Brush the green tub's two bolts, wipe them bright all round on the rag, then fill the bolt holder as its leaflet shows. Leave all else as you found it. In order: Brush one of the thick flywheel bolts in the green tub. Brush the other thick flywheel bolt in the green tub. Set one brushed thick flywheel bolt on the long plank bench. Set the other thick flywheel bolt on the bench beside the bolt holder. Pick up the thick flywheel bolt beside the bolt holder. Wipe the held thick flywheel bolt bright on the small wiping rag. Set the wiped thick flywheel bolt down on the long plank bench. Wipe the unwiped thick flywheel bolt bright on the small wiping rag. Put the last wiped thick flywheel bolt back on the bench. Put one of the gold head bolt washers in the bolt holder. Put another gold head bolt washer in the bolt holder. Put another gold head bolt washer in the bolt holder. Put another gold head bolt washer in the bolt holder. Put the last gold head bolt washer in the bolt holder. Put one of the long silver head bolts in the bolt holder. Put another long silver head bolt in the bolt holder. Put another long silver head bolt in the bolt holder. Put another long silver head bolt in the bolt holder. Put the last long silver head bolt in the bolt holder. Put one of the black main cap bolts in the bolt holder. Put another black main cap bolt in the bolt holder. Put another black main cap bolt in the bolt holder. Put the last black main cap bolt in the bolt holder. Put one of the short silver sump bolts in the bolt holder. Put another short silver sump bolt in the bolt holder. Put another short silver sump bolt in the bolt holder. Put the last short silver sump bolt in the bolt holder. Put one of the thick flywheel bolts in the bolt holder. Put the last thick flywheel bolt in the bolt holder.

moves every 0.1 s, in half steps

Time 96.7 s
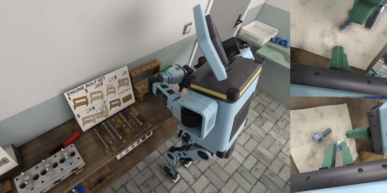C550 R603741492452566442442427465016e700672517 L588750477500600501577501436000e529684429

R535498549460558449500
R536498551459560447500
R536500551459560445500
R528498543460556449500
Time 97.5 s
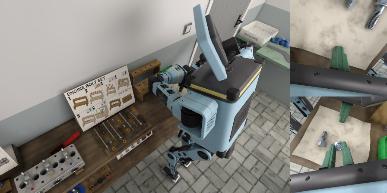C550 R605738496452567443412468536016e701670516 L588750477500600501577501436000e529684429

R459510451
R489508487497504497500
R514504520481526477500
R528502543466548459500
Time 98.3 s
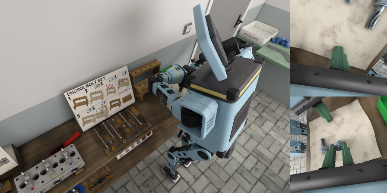C550 R608740503452567443442525578016e702670516 L588750477500600501577501436000e529684429

R502492510476534468500
R468486465
R444494433499502498500e473518514
R436506425e466526519
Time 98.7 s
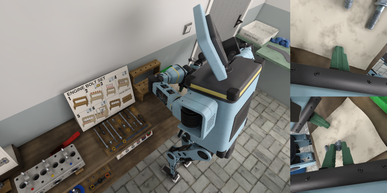C550 R603739498453567443459540582016e699671517 L588750477500600501577501436000e529684429

R459510451
R491510486497504497500
R517506524482526479500
R532508548466548459500
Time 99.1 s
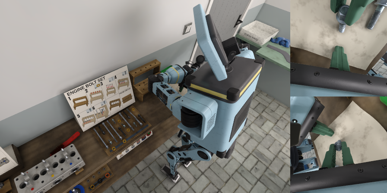C550 R599740494452567443469548582016e697674519 L588750477500600501577501436000e529684429

R540508558461558451500
R543508559460558449500
R544508556459560447500
R541510553461556451500
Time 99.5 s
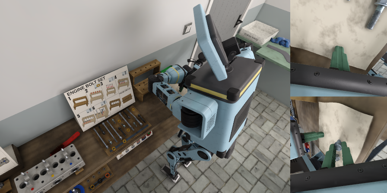C550 R608741506452566442525573563016e700670517 L588750477500600501577501436000e529684429

R528508535476534470500
R511506513493512488500
hold
hold
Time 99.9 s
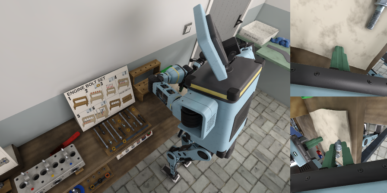C550 R611742510452566442544575549016e701669516 L588750477500600501577501436000e529684429

R480496475
R457488447
R439494426
R436504425
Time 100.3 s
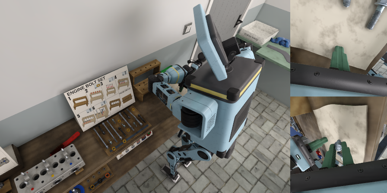C550 R603740500453567443544574550016e699672518 L588750477500600501577501436000e529684429

R459510451
R490510489497504497500
R521510522482526479500
R541512542468548459500
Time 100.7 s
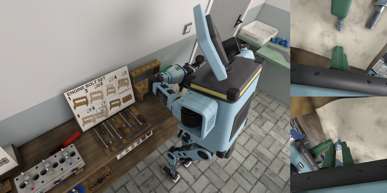C550 R599742496452566442552575541016e696674519 L588750477500600501577501436000e529684429

R549512552462556448500
R552512554459558445500
R553512553459560445500
R548510544462556450500
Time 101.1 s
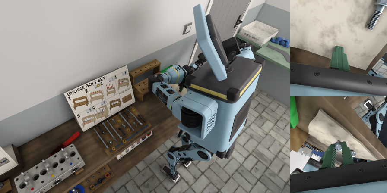C550 R609743507452566442585552489016e701670517 L588750477500600501577501436000e529684429

R512498504478534468500
R474488463
R444494433e478510515
R436506425e466522519
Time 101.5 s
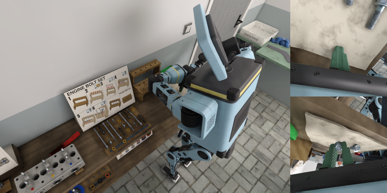C550 R606742501453567443588538472016e699671518 L588750477500600501577501436000e529684429

R459510451
R493510486495506498500
R522508520482526479500
R542508538467548457500
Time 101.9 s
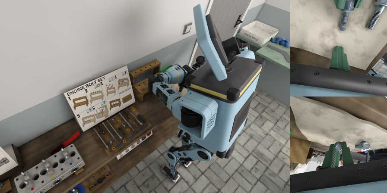C550 R602744496452566442587531462016e697673519 L588750477500600501577501436000e529684429

R551506545460558449500
R553504547459560447500
R553502545457560447500
R543498537461556451500
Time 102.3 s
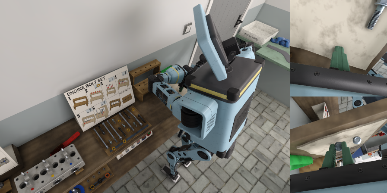C550 R612744505452566442564482426016e702668516 L588750477500600501577501436000e529684429

R510490503476536468500
R472486463
R444494433
R436506425
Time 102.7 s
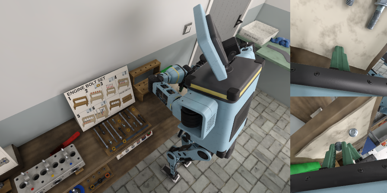C550 R608742499452567443548466419016e701669517 L588750477500600501577501436000e529684429

R459510451
R491508486497504497500
R519504517482526479500
R538500533466548459500
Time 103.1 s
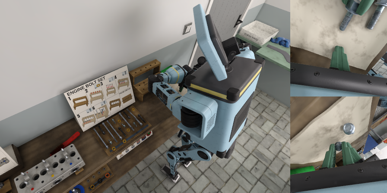C550 R604744494452566443539458418016e699671518 L588750477500600501577501436000e529684429

R543498542460556449500
R542496544459558447500
R542496544459560447500
R539496541461556451500
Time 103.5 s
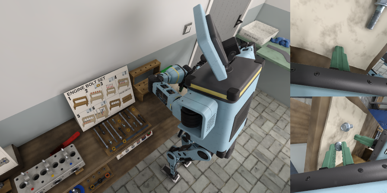C550 R613742503452566443483429432016e703667515 L588750477500600501577501436000e529684429

R524500525476536468500
R509502512
hold
hold
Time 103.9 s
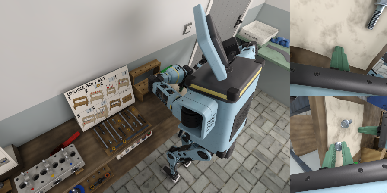C550 R616742506452566443464425444016e705666514 L588750477500600501577501436000e529684429

R501488502502498499500
R499476503506494504500
R493478509515480518500
R488488515524464532500
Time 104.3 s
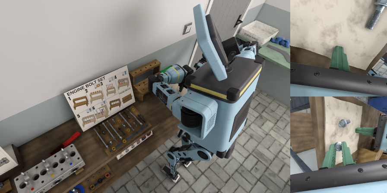C550 R615738507452567443472427438016e705665514 L588750477500600501577501436000e529684429

R486500520534450541500
R482506520539442549500
R468506512538444558500
R458508501533448567500e474520516
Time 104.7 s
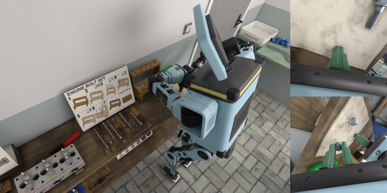C550 R611739511451565442526447419016e702668516 L588750477500600501577501436000e529684429

R449508489528450571500
R445506484524454572500
R451506482516462562500
R463506486513470548500
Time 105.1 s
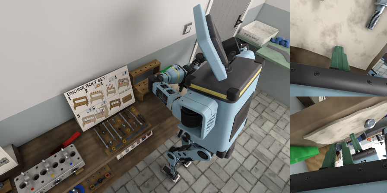C550 R599740508443548434570486430016e694676520 L588750477500600501577501436000e529684429

R478516491509482531500
R490524495503492514500
R497526499
R500522500501500502500
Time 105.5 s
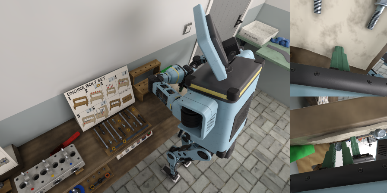C550 R596745506442542430577499436016e690681521 L588750477500600501577501436000e529684429

hold
hold
hold
R500502500500500500516 L500486500
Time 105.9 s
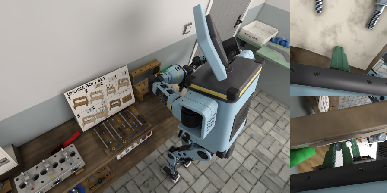C550 R596746506442542430577500436016e689682521 L588750477500600501577501436000e529684429

R500500500 L496466495500500500531
R503492503 L478450476
R507484506 L457446452500502500500
R509472512 L438454429500504500500
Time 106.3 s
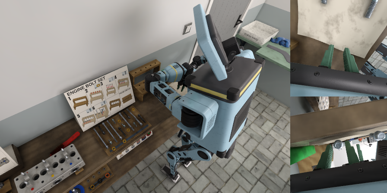C550 R597744507442542430577500436032e690681521 L583740472500600501576501435031e521679426

R509464514 L427466416e413476438
R505468509 L423470411498504501500e414474429
R501478502 L423472411498504501500e420478421
R497490499 L421474412498504501500e423480411
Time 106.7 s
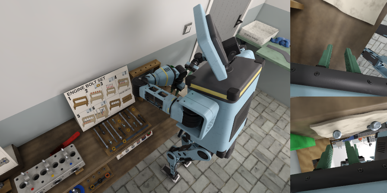C550 R598738509442542431577500436032e693677520 L567733453500600501575501433031e503674410

R497496499 L416478416498504501500e428478401
L410482422500506500500
L405488426500506500500
L401496432498506501500
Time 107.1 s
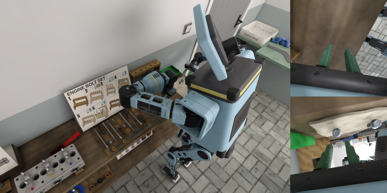C550 R598737509442542431577500436032e693677520 L548729436500600502572501431031e488670386

L396500442498508501500
L392506454498508501500
L387510465500506500500e490484391
L385516478500506500500
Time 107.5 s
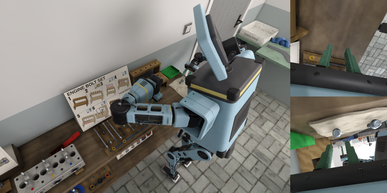C550 R598737509442542430577500436032e693677520 L524730425500600501568500427031e483667359

L385520489501506502500
L388524496
L394522501500504500500
L422516501500504500500
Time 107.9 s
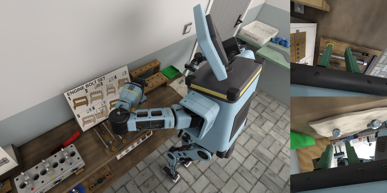C550 R598737509442542431577500436032e693677520 L499735423501600501565500424031e483667348

L451510501501502502500
L477506502
hold
hold
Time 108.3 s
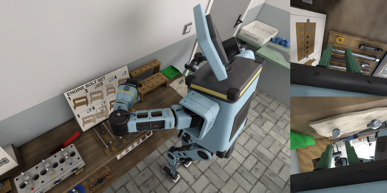C550 R598737509442542430577500436032e693677520 L493736423500600501565501424031e484668347

hold
L503510501
L505522502
L508532504
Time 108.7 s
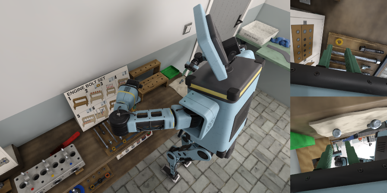C550 R598737509442542430577500436032e693677520 L493740423500600501565501424031e484669348

L506536504498500501500e498508513
L505536502
L503530501
L502524499
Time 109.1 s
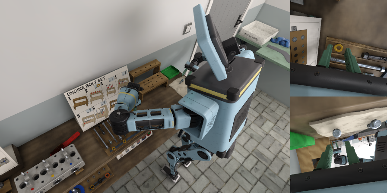C550 R598737509442542430577500436032e693677520 L494747424500600500565500424031e484671350

L500518500
L501510502
L500504500
hold
hold
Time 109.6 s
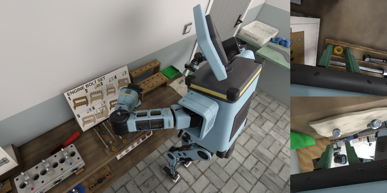C550 R598737509442542430577500436032e693677520 L494749424500600500565500424031e484672351

L500502500
L500504500
hold
hold
L500504500500500500469
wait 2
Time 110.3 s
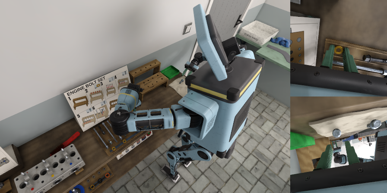C550 R598737509442542430577500436032e693677520 L494749424499600500565500424021e484672351

hold
L500496500
L500480500
L503454509502496499500
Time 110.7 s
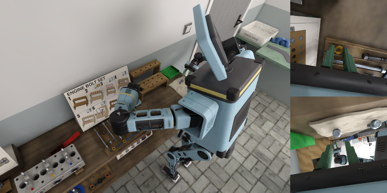C550 R598737509442542430577500436032e693677520 L494746424500600500565500424020e484672350

L511430524502488499500
L520416544500476500500
L528416560500468500500e495466557
L534416571502462499500e497464567
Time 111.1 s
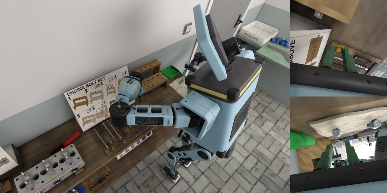C550 R598737509442542431577500436032e693677520 L499728435499600501579502438020e483666357

L533416573504460499500e502466570
L534418571502462499500e505466573
L534416571502462499500e510460573
L535420572502460499500
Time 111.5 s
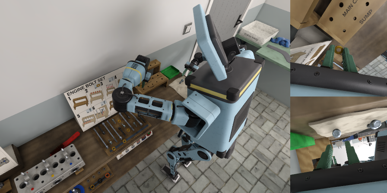C550 R598738509442542430577500436032e693677520 L507710451499600503594502465020e484658373

L535422579504458499500
L539432584504454499500
L541444589504450501500
L544460597504448501500
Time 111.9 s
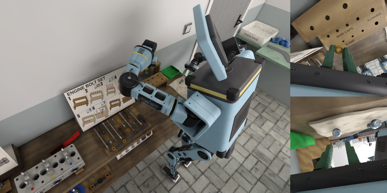C550 R598737509442542430577500436032e693677520 L515695470497600505600503500020e490650392

L547476600504446501500e555476593
L549486604504444501500e565476591
L547494606506442500500
L546502602506442500500
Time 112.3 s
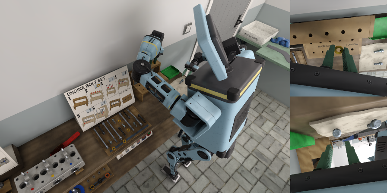C550 R598737509442542430577500436032e693677520 L526693492495600507590502543020e505646413

L544506597504446501500
L534512575504460501500
L518524543504478501500
L504524516503490501500
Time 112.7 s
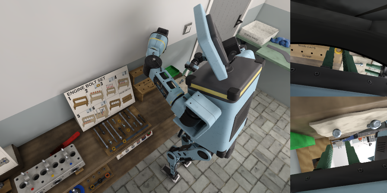C550 R598737509442542430577500436032e693677520 L532696506493599508577501564020e520648426

hold
hold
L500502500
hold
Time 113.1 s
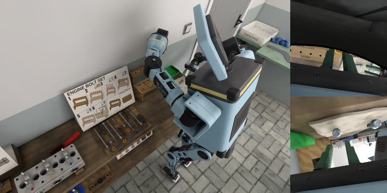C550 R598737509442542430577500436032e693677520 L532697506492599508576501565020e520649427

hold
L498510501
L496522501
L496526501502502499500
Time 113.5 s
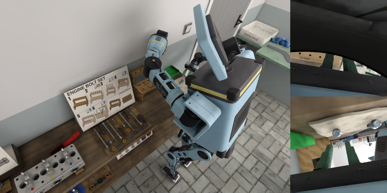C550 R598737509442542430577500436032e693677520 L532700506492599508576501564020e520650427

L497522503
L498514501499500498500
L500506500
hold
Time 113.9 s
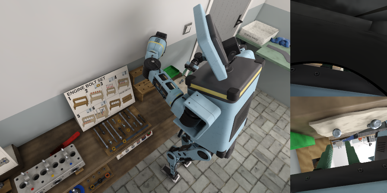C550 R598737509442542430577500436032e693677520 L532703506493599508577500564020e519652427

hold
L502504499
L502508499
L500510500
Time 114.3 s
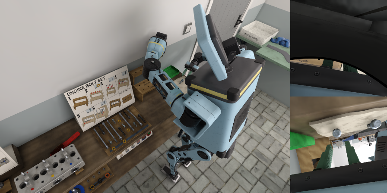C550 R598737509442542430577500436032e693677520 L532704506493599508577500564020e519653427

L500508500
hold
hold
L500502500500500500510
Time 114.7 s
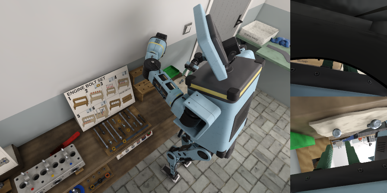C550 R598737509442542430577500436032e693677520 L532704506493599508577500564022e519653427

hold
hold
hold
L497494499
L497478497e499480496
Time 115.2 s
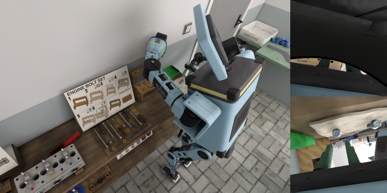C550 R598738509442542430577500436032e693677520 L532704506493599508577500564030e519653427

L487466477500490500485
L468470441499474498500
L451482412499464496500
L441492398501458496500
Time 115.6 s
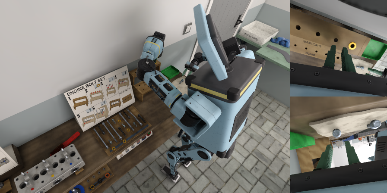C550 R598737509442542430577500436032e693677520 L526698495493600507565499576015e508649417

L442498393499456496500e421494405
L444500393499454496500e433490403
L442502393499454496500
L441506392497454497500
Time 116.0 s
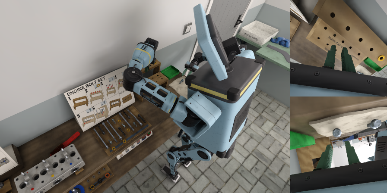C550 R598737509442542431577500436032e693677520 L513698472493600505536497593015e493648396

L441516392496456495500
L443524397498456494500
L444536399499456496500e471518398
L448548404499458496500e480520399
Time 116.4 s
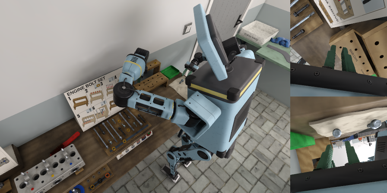C550 R598737509442542430577500436032e693677520 L500703449495600502503498600015e484652373

L449558408499462496500e488528404
L451564412499464498500e494530408
L453572413497464497500e500532413
L455570417499464496500e506530417
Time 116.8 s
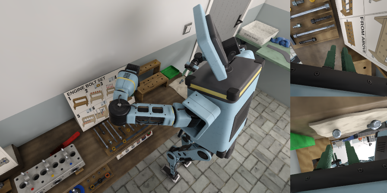C550 R598738509442542430577500436032e693677520 L490718429497600500475499597015e483658352

L453566417499464498500e511524419
L454572415499462498500e515526424
L455566417499464498500e518520427
L455564418499466498500
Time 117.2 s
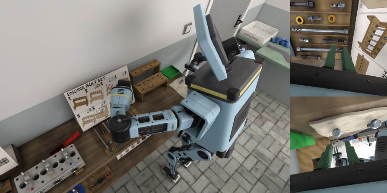C550 R598737509442542431577500436032e693677520 L479732410499600500449500586015e486663335

L463556433499472498500
L475538456499480498500
L485520476500488500500
L495506491500496500500
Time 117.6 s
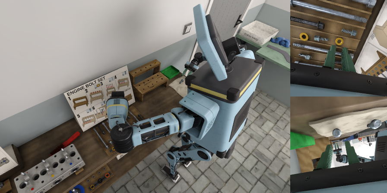C550 R598737509442542430577500436032e693677520 L473741399500600499435501576015e489666327

hold
L500500500
hold
L497508499
